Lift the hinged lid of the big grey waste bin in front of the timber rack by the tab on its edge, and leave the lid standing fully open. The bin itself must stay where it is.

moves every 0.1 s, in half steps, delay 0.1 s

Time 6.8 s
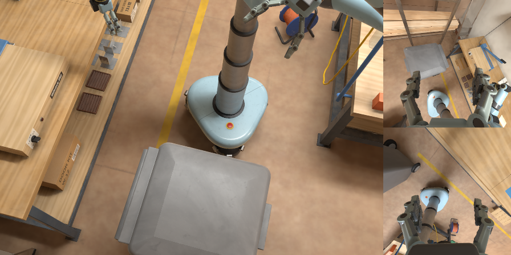C566 R415814504500600500448500585104e480784543 L544686389442573464425470559104e641692404

hold
R500504500 L500502500e500504500
R500512500e500514500 L500512500e500514500
R500524500e500526500 L500526502e500526500
R502536500e500538500 L500538502e497540496
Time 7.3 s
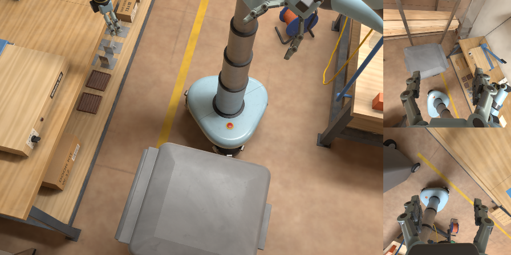C566 R415817504500600500448500585104e480786543 L544688389442573464425470559104e640695403

R502548500e502544502 L500546500e484566478
R500554502e502544502 L502552500e458594454
R500548500e500542502 L500550498e471576468
R500542500e500542500 L500544498e493548495
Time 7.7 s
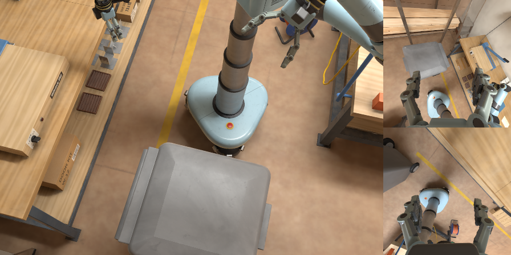C566 R415828504500600500448500585104e480796543 L544699389442573464425469559104e634711397

R500538502e500542500 L502542502e503538504
R500540502e500542500 L505540505e500542500
R500540500e500542500 L502542502e498544498
R500542498e500542500 L500542498e500540502
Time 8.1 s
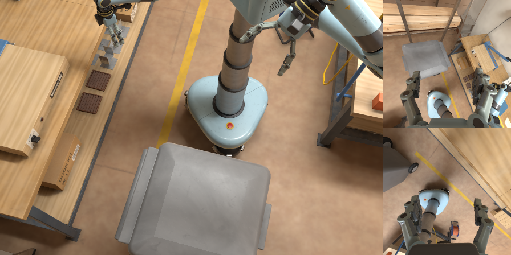C566 R416836504500600500448500585104e480805543 L545708389442573463425470559104e634720397

R500540500e500542500 L500542498e505536505
R500542502e500544500 L500542502e500542500
R500540502e500544500 L502540502e500542500
R500542500e500544500 L500540500e502540502
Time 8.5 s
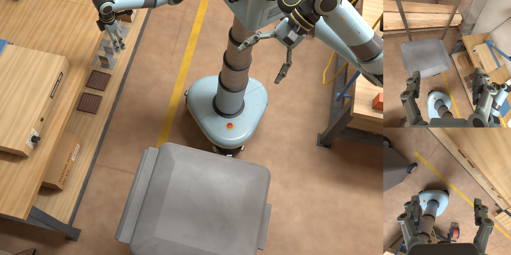C566 R416846504500600500448500585104e480814543 L544717389442573463425470559104e635729397

R500542500e500542500 L500542500e497544496
R500538500e500542500 L500538502e512528512
R500526500e498540498 L500526502e540492544
R500512500e498524498 L502512502e530486538
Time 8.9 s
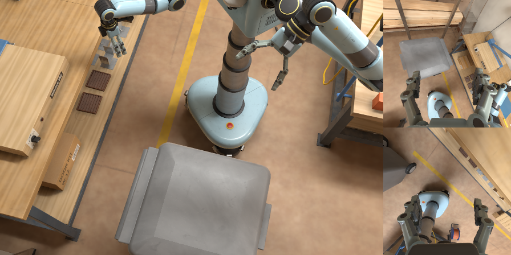C566 R415854503500600500448500585104e480823543 L544725389442573464425470559104e638734401

hold
L500498500
hold
hold
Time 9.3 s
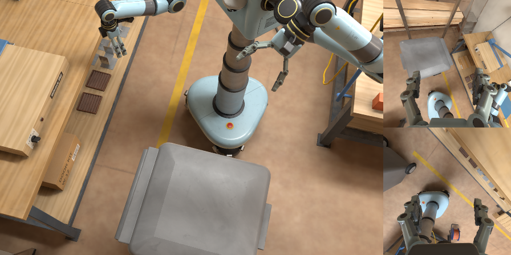C566 R415854503500600500448500585104e480824543 L544725389442573464425470559104e640733403

hold
L500500500
L493504495504502501500
L482508491512506502500
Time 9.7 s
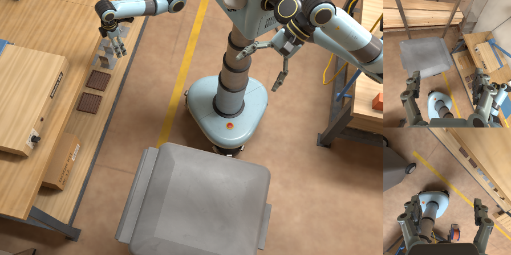C566 R415854504500600500448500585104e480824543 L544726389442573465425469559104e639734402

L471514482521510503500
L463520474527512504500
L453526463535514506500
L448538452542512509500
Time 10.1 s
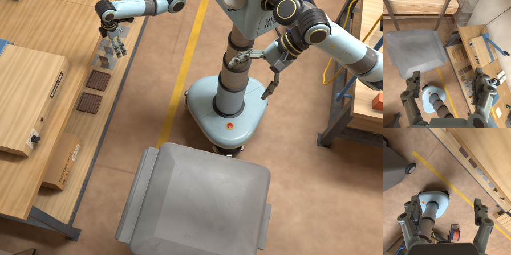C566 R415854504500600500448500585104e480824543 L536730383437577486432455557104e634735398

L445550438547510515500
L443566424550506518500e455558461
L447586409554498520500e463546474
L459608397554490520500e466556477
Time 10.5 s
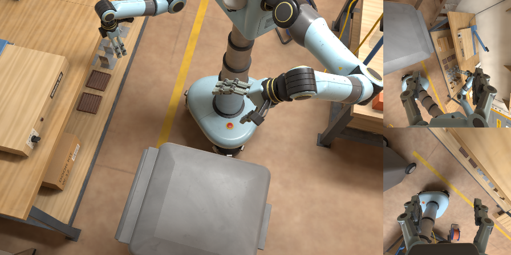C566 R415854503500600500448500585104e480824543 L524744367429568517441429538104e625746390

L473634387554482520500e471572482
L494662375552472518500
L520688373547462515500
L552710382542454509500
